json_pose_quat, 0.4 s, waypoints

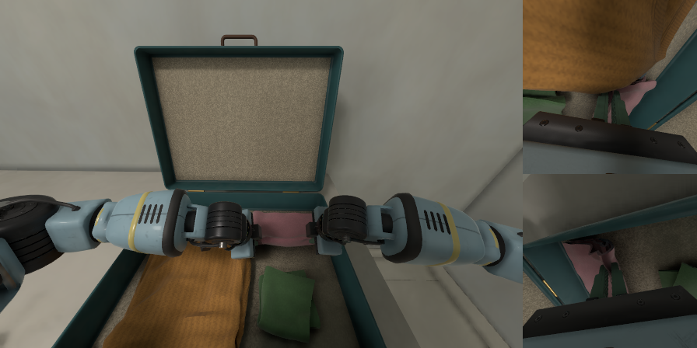R 529 -155 67, 43 6 -90, -90 5 -42, 8. L 524 23 63, 42 -24 -87, 91 9 42, 8. Base. Head 0 34. Camera 206 0 521, 83 0 -57, 0 -100 0
{"right": {"position": [0.529, -0.155, 0.067], "rotation": [0.179, -0.677, 0.702, -0.129], "gripper": 0.008}, "left": {"position": [0.524, 0.023, 0.063], "rotation": [0.245, 0.673, 0.695, 0.062], "gripper": 0.008}, "base": [0.000, 0.000, 0.000], "head": [0.000, 0.600]}

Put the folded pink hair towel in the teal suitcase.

{"right": {"position": [0.522, -0.156, 0.060], "rotation": [0.186, -0.675, 0.701, -0.136], "gripper": 0.004}, "left": {"position": [0.516, 0.022, 0.056], "rotation": [0.250, 0.671, 0.694, 0.067], "gripper": 0.005}}
